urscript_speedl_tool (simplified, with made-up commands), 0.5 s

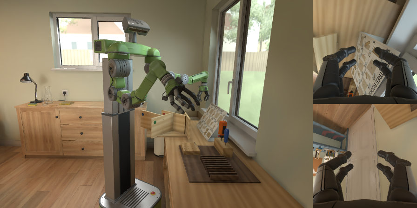R 146 168 754, 56 64 -53, 69 0 73, 62, tips 19 -39 146, 18 39 147, -18 39 147, -18 -39 147. L 490 333 1856, 0 100 -1, 97 1 26, 44, tips 18 30 147, 18 -30 147, -18 -30 147, -18 30 146. Base. Camera 1362, 0 20 98, 100 -1 0

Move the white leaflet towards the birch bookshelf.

right: speedl(in_tool([0.000, 0.000, 0.000, 0.00, 0.00, 0.00]), a=5)
right: rq_move(129)
right: set_thumb([0.000, 0.000, 0.000])
right: set_index([0.000, 0.000, 0.000])
right: set_middle([0.000, 0.000, 0.000])
right: set_ring([0.000, 0.000, 0.000])
left: speedl(in_tool([0.000, 0.000, 0.000, 0.00, 0.00, 0.00]), a=5)
left: rq_move(166)
left: set_thumb([0.000, 0.000, 0.000])
left: set_index([0.000, 0.000, 0.000])
left: set_middle([0.000, 0.000, 0.000])
left: set_ring([0.000, 0.000, 0.000])
set_base([0.021, 0.010, -0.343])
